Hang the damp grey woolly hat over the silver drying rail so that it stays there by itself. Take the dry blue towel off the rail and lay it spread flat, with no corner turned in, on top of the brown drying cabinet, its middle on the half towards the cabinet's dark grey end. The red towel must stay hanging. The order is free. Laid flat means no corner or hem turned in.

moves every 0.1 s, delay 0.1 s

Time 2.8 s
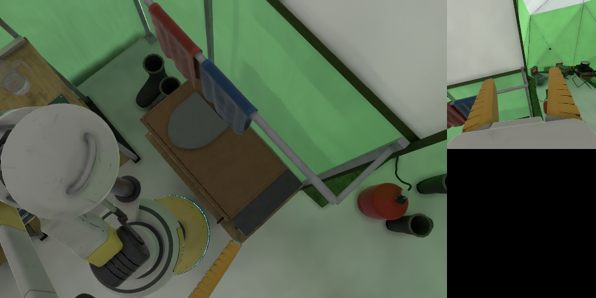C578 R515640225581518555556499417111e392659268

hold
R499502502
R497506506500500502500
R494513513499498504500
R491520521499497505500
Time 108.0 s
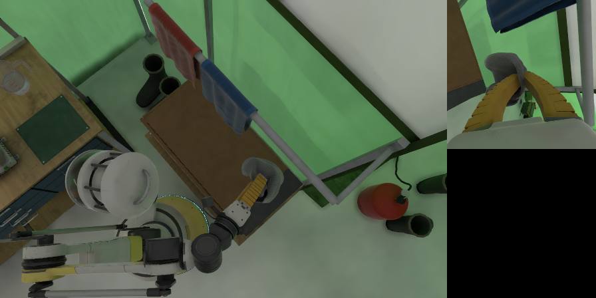C578 R526732275553548570539413530004e383729222

R497508496476502522500
R498507496476504518500
R498506496477505513500
R498505496480505510500
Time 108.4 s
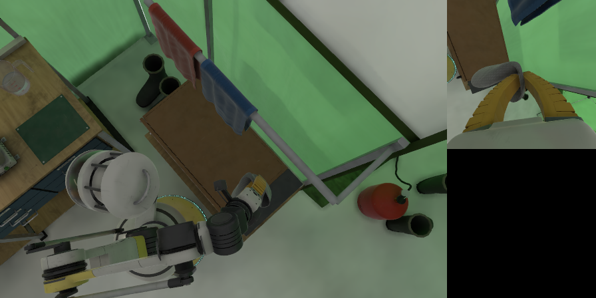C578 R525735274536581546562442553004e400721218

R498503497486503506500
R499502498491502503500
R499501499495501501500
hold
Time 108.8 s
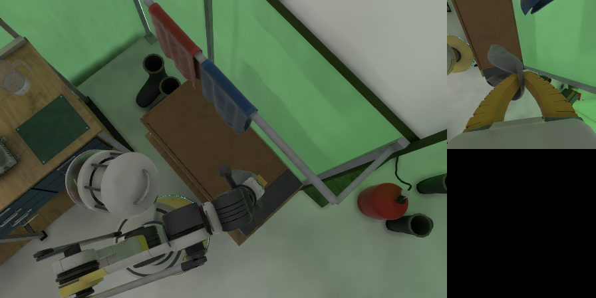C578 R524736273532590529568457560004e409718217

R500500500500501500500
hold
hold
hold
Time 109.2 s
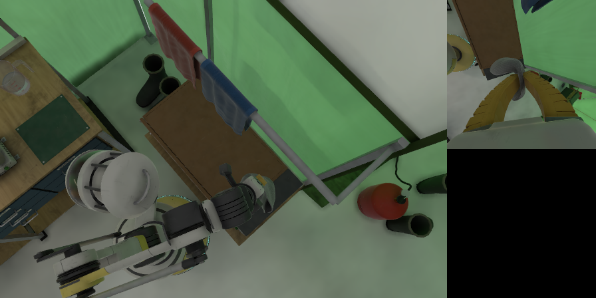C578 R524736273532591528568458560004e410718217

hold
hold
hold
hold
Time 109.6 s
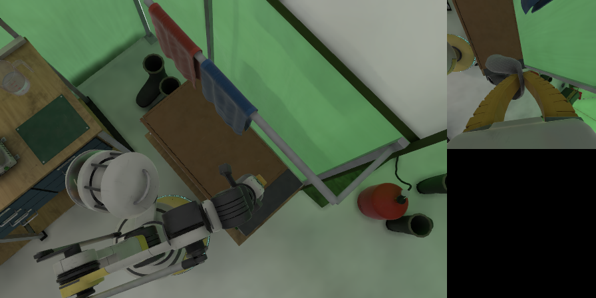C578 R524736273532591528568458560004e410718217

hold
hold
hold
hold
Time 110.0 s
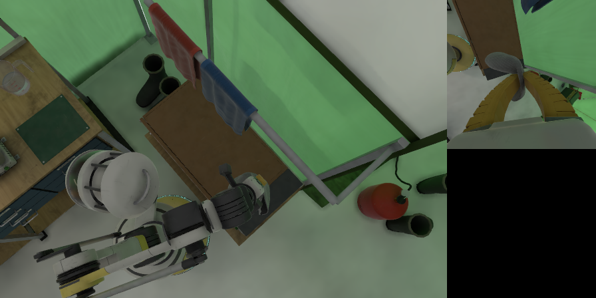C578 R524736273532591528568458560004e410718217

hold
hold
hold
hold
